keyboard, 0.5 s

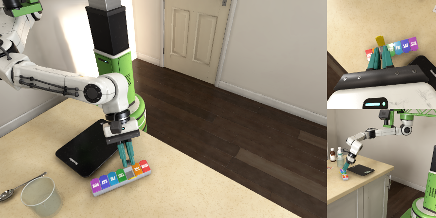R -101 528 374, 17 87 -47, -94 0 -35, 12. Camera 606, 1 65 76, 100 -1 0

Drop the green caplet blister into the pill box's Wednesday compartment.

> d1 f8 s8 q4 x2
